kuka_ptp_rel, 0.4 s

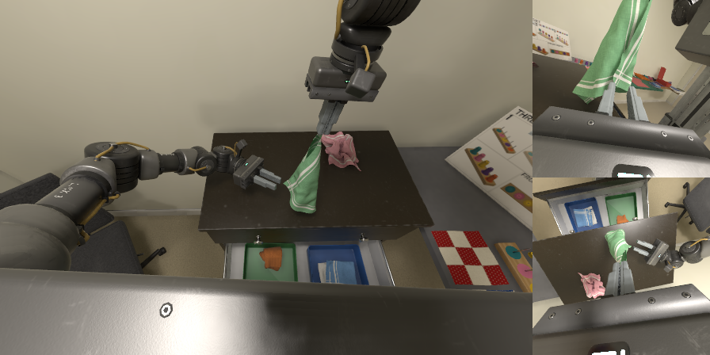R joints 143 13 -129 116 -38 40 -173, 431 -100 764, -8 10 -99, -11 99 10, 1. L joints 60 21 -106 68 4 70 -114, 451 -10 513, -48 -87 9, -86 49 17, 22. Torso joints 932. Base. Camera 120 3 1051, 54 2 -84, 4 -100 0

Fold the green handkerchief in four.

R: GRIP(0.3)
